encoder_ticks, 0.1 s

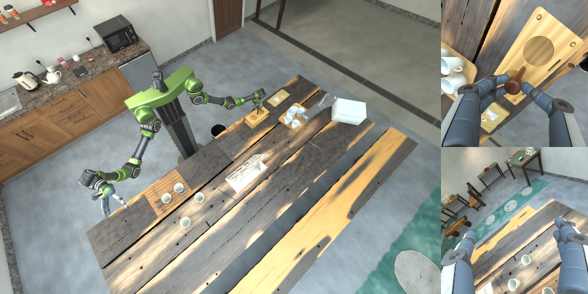R joints 58 72 87 78 -95 107, 579 -655 826, 84 -20 -51, -42 -83 -37, 126, tips 0 -75 146, 12 74 147, -12 74 147. L joints 71 45 49 -16 -112 -44, 282 823 208, 24 15 -96, -82 -49 -28, 18, tips 0 18 143, 12 -17 145, -12 -18 146. Torso joints 731. Base. Camera 1106 -255 1850, -39 25 -89, 63 77 -6
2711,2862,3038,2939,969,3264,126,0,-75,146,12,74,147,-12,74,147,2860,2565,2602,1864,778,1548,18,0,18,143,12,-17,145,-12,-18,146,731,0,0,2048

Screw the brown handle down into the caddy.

2711,2862,3038,2940,969,3265,126,0,-75,146,12,74,147,-12,74,147,2860,2566,2594,1857,787,1519,4,0,2,137,12,-2,140,-12,-3,141,731,0,0,2048
